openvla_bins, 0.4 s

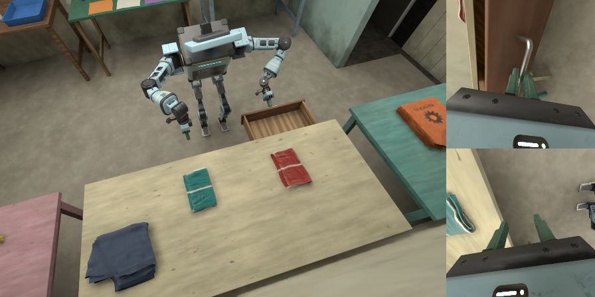R -223 -88 1325, 7 60 80, -27 -76 59, 54. L 374 -317 1659, 25 97 0, -11 3 99, 10. Base. Camera 2000, -4 -50 -86

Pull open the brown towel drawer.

128 128 128 128 128 128 124 125 121 132 128 128 128 1 128 128 128
